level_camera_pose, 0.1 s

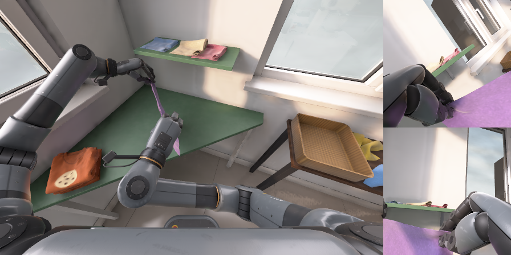R -79 309 291, -3 48 88, 57 -71 41, 0, tips 16 39 124, 24 50 125, 6 52 125, -13 48 121. L -181 307 526, 53 82 21, -71 57 -42, 0, tips 13 -43 123, 24 -53 125, 6 -54 126, -13 -47 121. Base. Head 0 50. Camera 1398, 0 77 64, 100 0 0
R480577323497548588557429541000t500500500i500500500m500500500r500500500 L455577381553582521429557458000t500500500i500500500m500500500r500500500 B500500500 E500500

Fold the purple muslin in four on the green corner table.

R480578323497548588557429541000t504531485i498481491m500489494 L455577382553582523430557458000t508471486i498521490m500513494
